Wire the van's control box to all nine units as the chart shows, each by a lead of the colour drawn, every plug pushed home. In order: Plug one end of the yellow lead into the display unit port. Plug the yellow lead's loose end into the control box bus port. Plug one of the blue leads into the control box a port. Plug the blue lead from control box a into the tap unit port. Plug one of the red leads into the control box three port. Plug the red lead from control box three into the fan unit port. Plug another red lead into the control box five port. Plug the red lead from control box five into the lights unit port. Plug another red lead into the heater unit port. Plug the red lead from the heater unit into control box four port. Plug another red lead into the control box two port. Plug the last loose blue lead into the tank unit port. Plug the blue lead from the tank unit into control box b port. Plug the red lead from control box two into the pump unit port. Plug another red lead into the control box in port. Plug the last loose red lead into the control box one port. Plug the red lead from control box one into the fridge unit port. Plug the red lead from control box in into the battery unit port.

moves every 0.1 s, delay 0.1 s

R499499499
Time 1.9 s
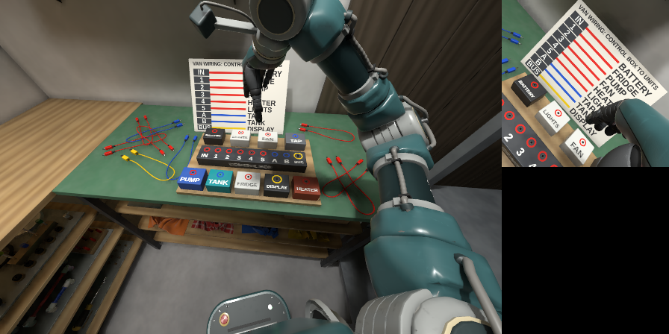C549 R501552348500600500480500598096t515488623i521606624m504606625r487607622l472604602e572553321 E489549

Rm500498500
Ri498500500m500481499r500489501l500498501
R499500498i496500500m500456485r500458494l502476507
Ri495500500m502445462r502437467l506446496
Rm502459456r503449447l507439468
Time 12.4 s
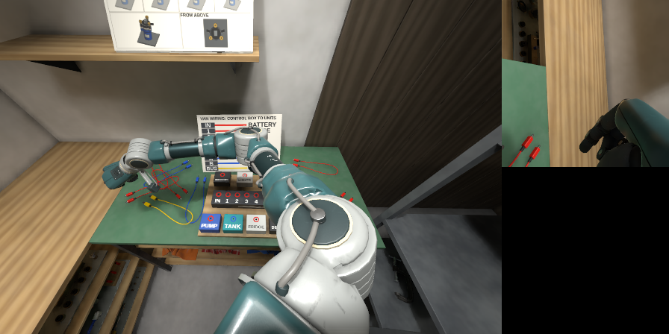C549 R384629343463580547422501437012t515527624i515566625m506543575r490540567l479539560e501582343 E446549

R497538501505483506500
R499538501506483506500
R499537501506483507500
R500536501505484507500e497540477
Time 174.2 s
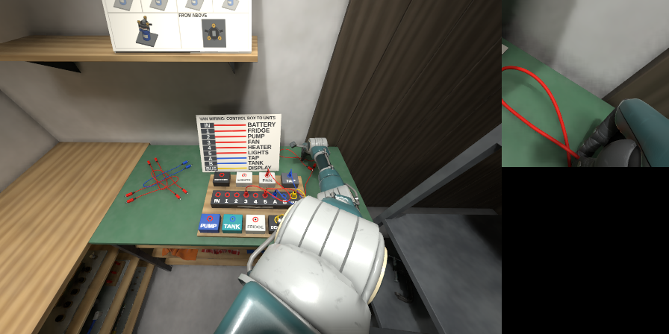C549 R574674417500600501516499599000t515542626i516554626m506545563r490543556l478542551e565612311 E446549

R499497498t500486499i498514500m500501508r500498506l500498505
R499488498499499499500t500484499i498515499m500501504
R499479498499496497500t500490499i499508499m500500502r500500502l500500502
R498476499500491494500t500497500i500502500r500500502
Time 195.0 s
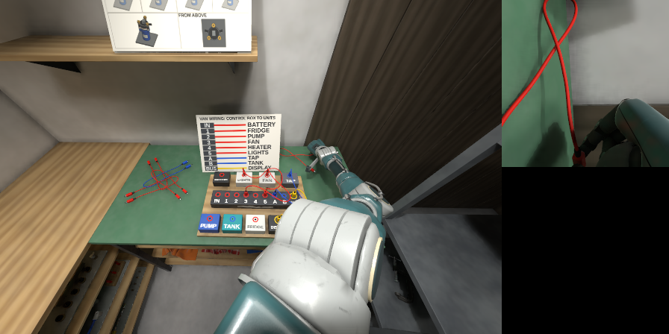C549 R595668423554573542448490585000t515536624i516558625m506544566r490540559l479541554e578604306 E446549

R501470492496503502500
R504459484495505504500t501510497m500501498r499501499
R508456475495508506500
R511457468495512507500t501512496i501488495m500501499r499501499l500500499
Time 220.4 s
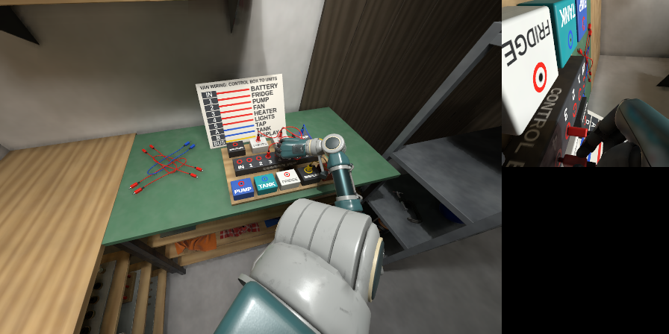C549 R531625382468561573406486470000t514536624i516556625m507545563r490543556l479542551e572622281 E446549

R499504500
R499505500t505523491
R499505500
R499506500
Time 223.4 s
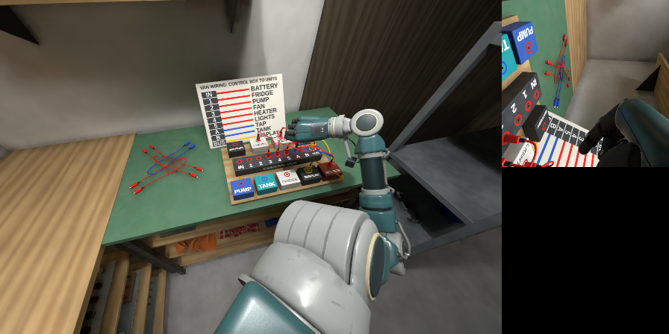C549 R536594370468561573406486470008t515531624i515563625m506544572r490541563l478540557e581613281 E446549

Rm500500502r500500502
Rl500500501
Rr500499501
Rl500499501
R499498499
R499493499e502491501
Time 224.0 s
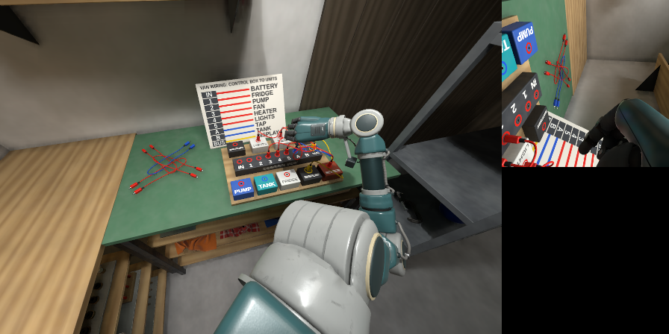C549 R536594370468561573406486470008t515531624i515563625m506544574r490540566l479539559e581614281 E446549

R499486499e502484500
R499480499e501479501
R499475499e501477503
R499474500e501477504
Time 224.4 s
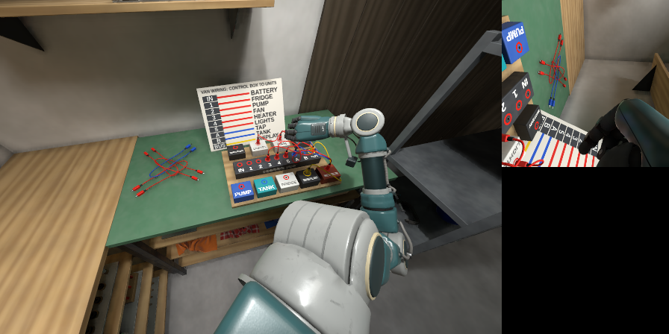C549 R536593369468561573406486470008t515531624i515563625m506544574r490540566l479539559e582614281 E446549

R499478500e500478503
R499480499e500479501
R499480499e500480501
R499480499e500480502
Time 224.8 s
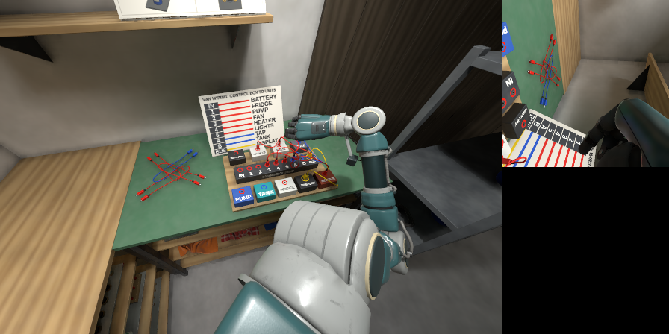C549 R536592369468561573406486470008t515531624i515563625m506544574r490540566l479539559e582613281 E446549

R499480499e500480502
R499481499e500480501
R499481499e500480501
R499481500e499480501
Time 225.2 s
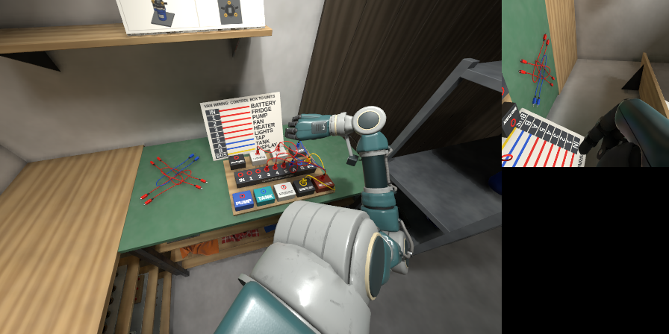C549 R536592369468561573406486470008t515531624i515563625m506544574r490540566l479539559e582613281 E446549

R499481500e499480501
R498485499e499481499
R498491499e499487498
R499497499e499495500
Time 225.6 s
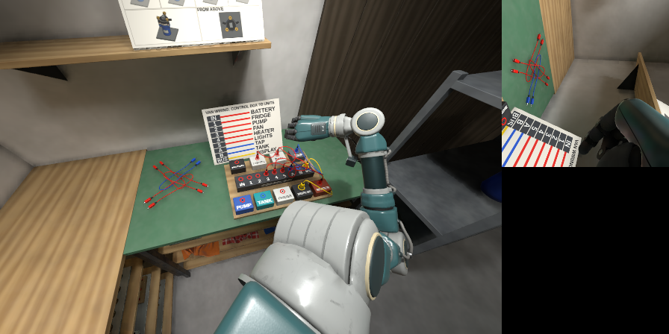C549 R536593369468561573406486470008t515531624i515563625m506544574r490540566l479539559e582614281 E446549

Re499499502
hold
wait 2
B502500502
B511502507
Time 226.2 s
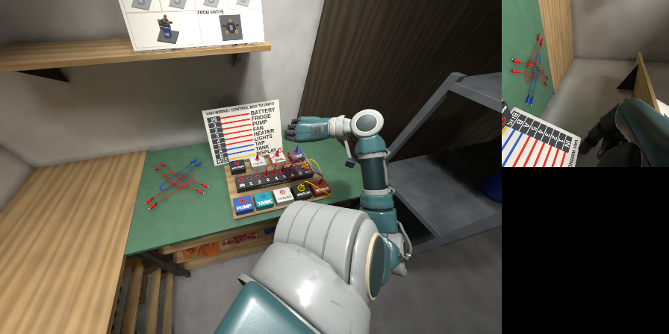C549 R536594369468561573406486470008t515531624i515563625m506544574r490540566l479539559e581613280 E446549

B524506516
B537509524
B546512531
B552514535
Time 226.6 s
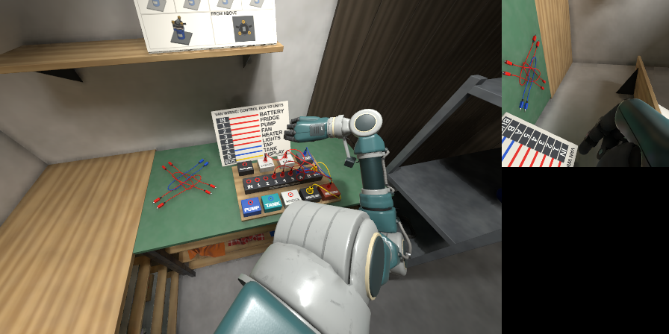C549 R535594370468561573406486470008t515531624i515563625m506544574r490540566l479539559e579613282 E446549

B554514536
B552514535
B546512532
B538510526
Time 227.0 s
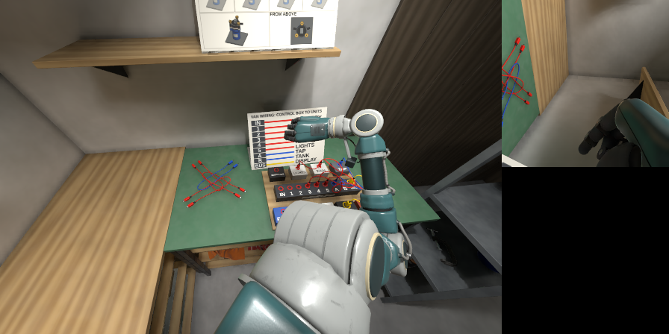C549 R536594369468561573406486470008t515531624i515563625m506544574r490540566l479539559e582613280 E446549

R502499498500500500500 B527507518
B515504510
hold
R502499497
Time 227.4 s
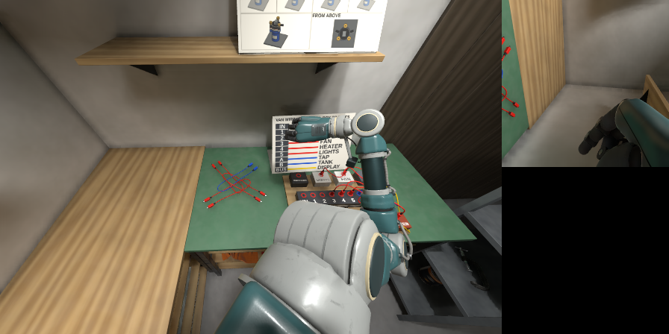C549 R537594369468561573406487470008t515531624i515563625m506544574r490540566l479539559e583613280 E446549

hold
hold
hold
hold
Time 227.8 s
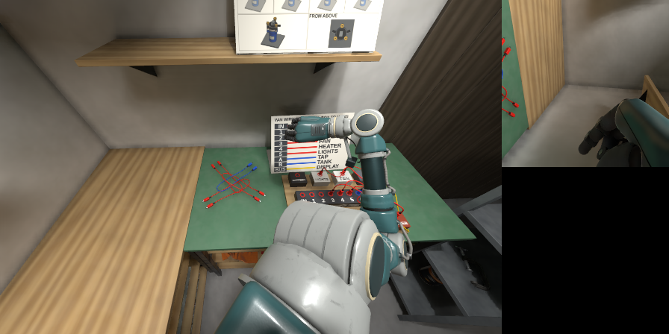C549 R536594370468561573406486470008t515531624i515563625m506544574r490540566l479539559e581613281 E446549

hold
hold
hold
R497487499499501499500t500496500i499503500
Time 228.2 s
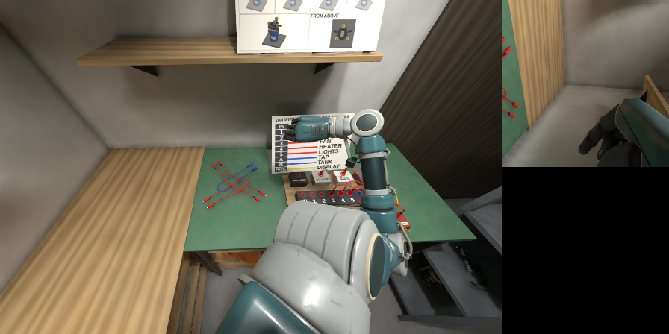C549 R536594369468561573406486470008t515531624i515563625m506544574r490540566l479539559e581613280 E446549

R493475498497502499500
R480476495493506497500i500503500
R468484492489510496500
R463498491487511496500i500501500
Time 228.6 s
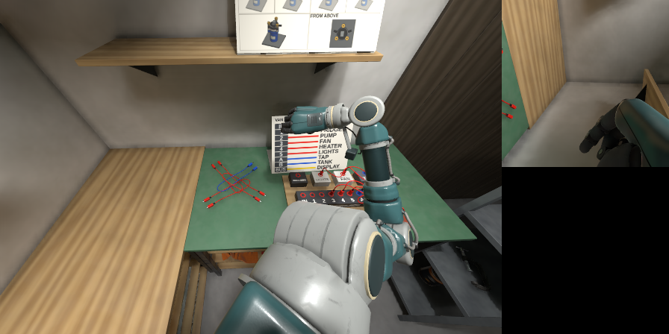C549 R531586368475568569403487477013t515527624i515566625m506544574r490540566l479539559e584608285 E446549

R465511492486511497500
R469518493486512497500
R471521494485512498500
R472523494485511499500
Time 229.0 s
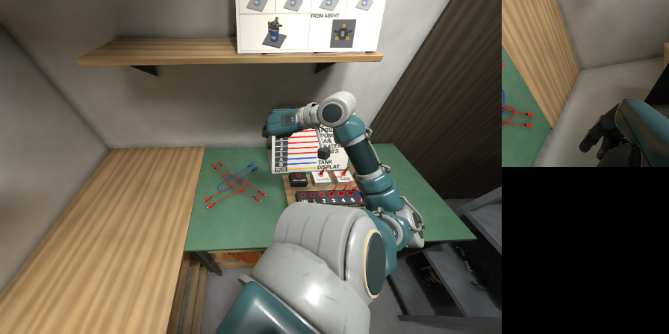C549 R517591365490582556401490497014t515527624i515566625m506544574r490540566l479539559e588602291 E446549

R473524494485511499500
R473524495485512500500
R474525495485512501500
R475526495485511501500
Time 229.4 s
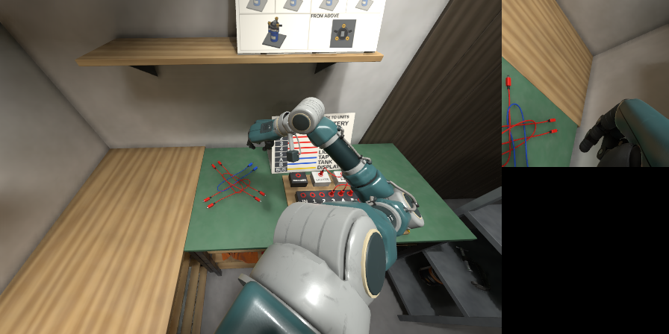C549 R506603362499593537402492516014t515527624i515566625m506544574r490540566l479539559e588597299 E446549

R476526495486511502500
R476527495486511503500
R477528495485511504500
R478528495486511505500e493501509
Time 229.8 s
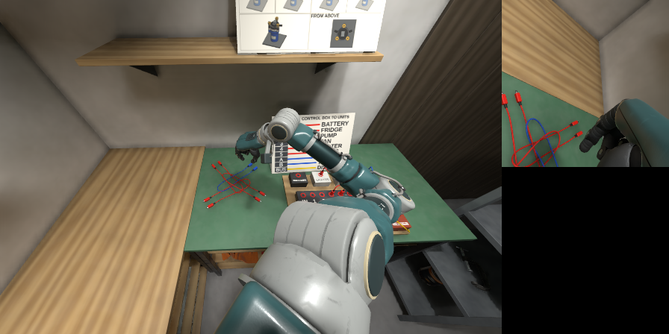C549 R496615359501599515406495534014t515527624i515566625m506544574r490540566l479539559e585596305 E446549

R478528495486511505500
R478528495486511506500
R479529496487511507500
R479530495487511507500
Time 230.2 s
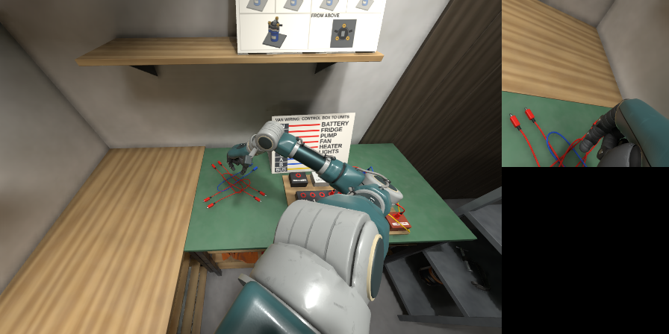C549 R486628357493600493413498550014t515527624i515566625m506544574r490540566l479539559e581597310 E446549

R480529494487511508500
R480530495487511509500
R480531495488511509500
R481531495489511510500
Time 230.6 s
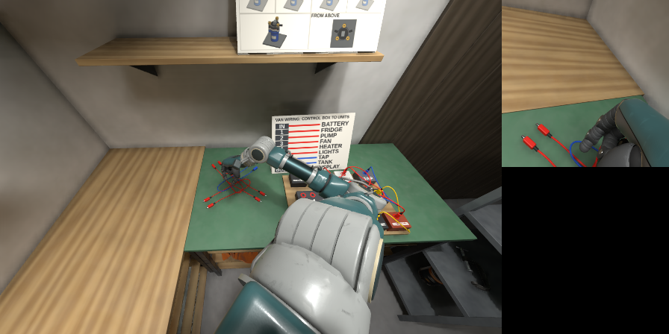C549 R477641354479595475423500564014t515527624i515566625m506544574r490540566l479539559e576605308 E446549

R482531494489511511500
R482532494489511511500
R481533494490511511500
R479538493492510510500
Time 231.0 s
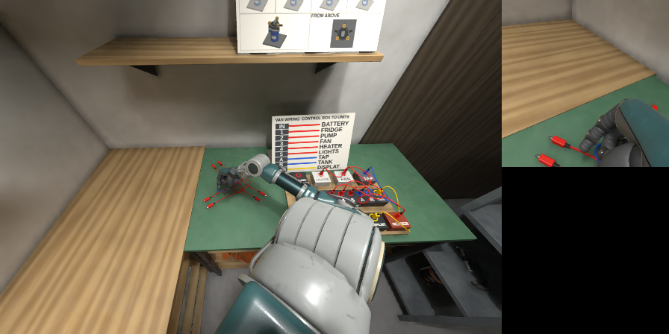C549 R468655352460585465435500576014t515527624i515566625m506544574r490540566l479539559e569616300 E446549

R477540492494508509500
R482533494
R489521496
R496509498500501500500
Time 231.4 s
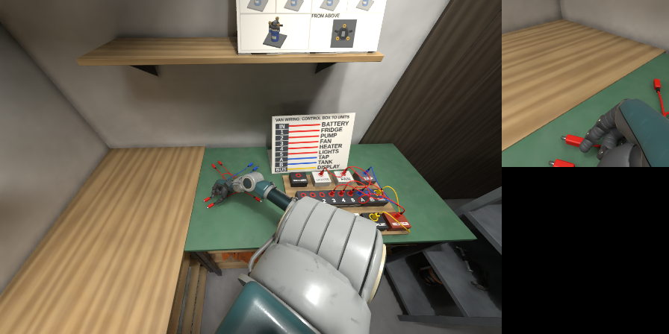C549 R459670350448577463442500581014t515527624i515566625m506544574r490540566l479539559e560625293 E446549

hold
R501499499
R500499499
R499500499
R497505497501500501500
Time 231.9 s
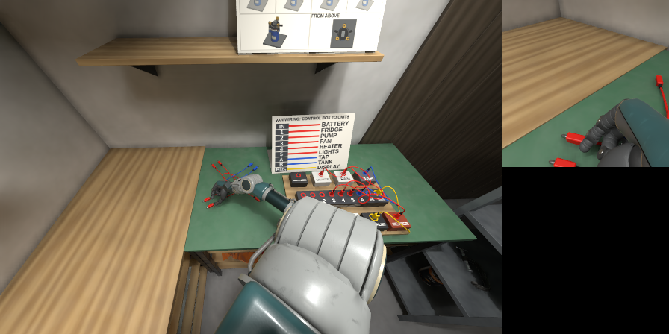C549 R458672349448577463442500582014t515527624i515566625m506544574r490540566l479539559e558626292 E446549

R494509494
R493510493
R493509494
R496505496
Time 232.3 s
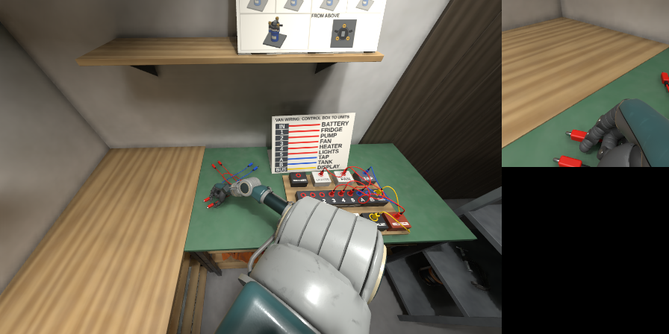C549 R456675348447577463442499582014t515527624i515566625m506544574r490540566l479539559e556628291 E446549

hold
R500500498
hold
Rt500503500i500498500
Rt500505500i500496500
R500500499499500500500i500496500
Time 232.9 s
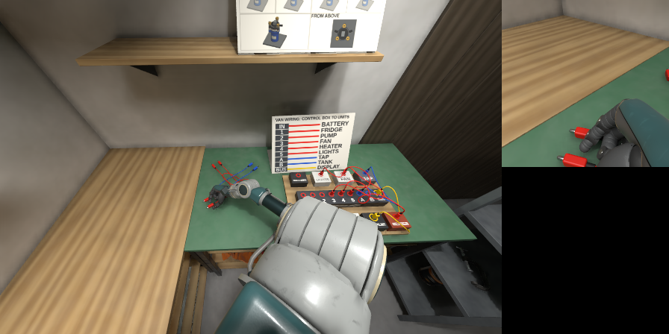C549 R455676347447577463442499582013t515527624i515566625m506544574r490540566l479539559e556628291 E446549

Rt499505500i500495500
Rt499505500i500495500
Rt499505500i500495500
R500500499t499505500i500495500
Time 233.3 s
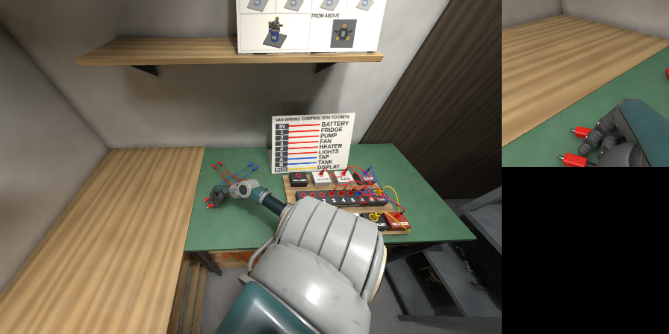C549 R455676347447576463442500582005t516533625i515560625m506544574r490540566l479539559e556628291 E446549

Rt499502499i500499499
R500499499t500511496i502489496m500500499r500500499l500500499
R499495499t502522491i504480491m500500497r500500497l501500497
R499488499t502521492
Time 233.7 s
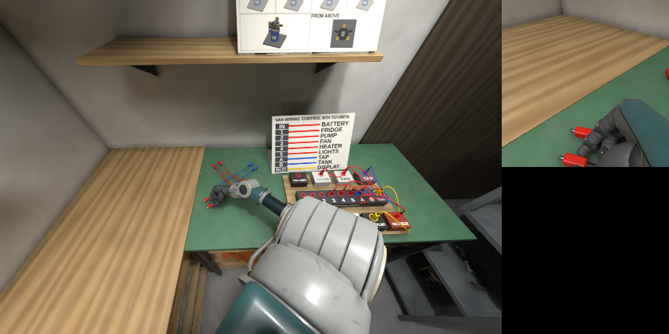C549 R455676347447576463442500582001t516535625i516558625m506544574r490540566l479539559e556628291 E446549

R500480499t501512496i501488496m500500497r500500497l501501497
R501478499m500500497r500500497l501501497
R500485499m500500497
Rt502511496m500500497r500500497l500500498
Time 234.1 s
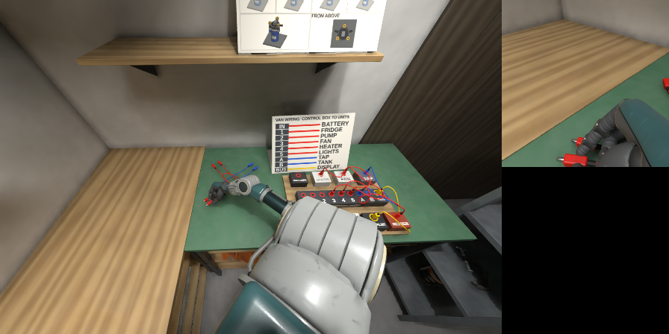C549 R455669347447576463443500582000t515536624i516558625m506544570r490540562l479540555e557627292 E446549

hold
Rm500500497r500501497l500500498
R500499498
R501496499501500501500e500501496
